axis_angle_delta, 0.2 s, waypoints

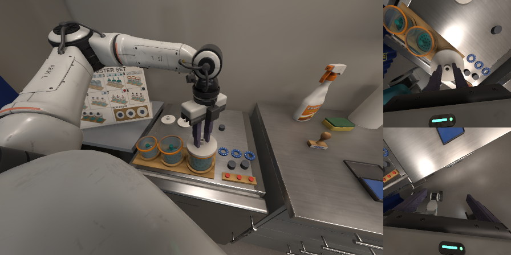R 400 -300 245, 0 0 -100, -11 -99 0, 128. L 391 223 139, 0 0 -100, 97 -23 0, 33. Base. Head 40 42. Camera 134 54 479, 57 48 -67, 64 -76 0

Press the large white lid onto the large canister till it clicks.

right position: 0.0 0.0 0.0
left position: 0.0 0.0 0.5; rotation: -0.42 0.91 0.03 0.2; gripper: 3.3
base: 0.0 0.0 0.0
head: -0.1 0.0
